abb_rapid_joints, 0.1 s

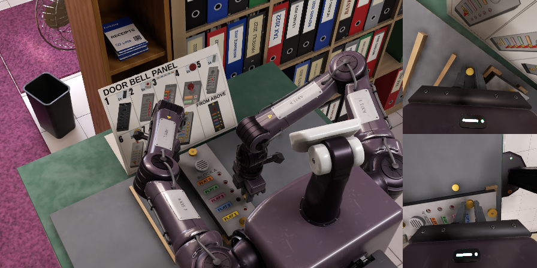R joints 101 28 -115 117 -68 -1 93, 381 -91 84, 1 0 -100, -99 12 -1, 19. L joints 86 -2 -115 39 -70 16 -17, 613 54 34, 0 -1 -100, 47 -88 1, 19. Torso joints 813. Base. Camera -306 503 1441, 54 -34 -77, -54 -84 0
T_ROB_R: MoveAbsJ [101.0,28.3,-115.3,117.1,-68.1,-1.0,93.5], vmax, fine, tool0;
T_ROB_R: g_MoveTo 18.7;
T_ROB_L: MoveAbsJ [85.9,-1.7,-115.2,39.2,-69.7,16.3,-17.2], vmax, fine, tool0;
T_ROB_L: g_MoveTo 18.6;
Set_torso [812.5];
Set_base [0.0,0.0,0.0];

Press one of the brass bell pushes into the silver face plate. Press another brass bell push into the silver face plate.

T_ROB_R: MoveAbsJ [100.4,26.5,-115.0,118.6,-67.6,-1.6,92.7], vmax, fine, tool0;
T_ROB_R: g_MoveTo 0.0;
T_ROB_L: MoveAbsJ [85.8,-1.9,-115.3,39.0,-69.8,16.4,-17.2], vmax, fine, tool0;
T_ROB_L: g_MoveTo 0.0;
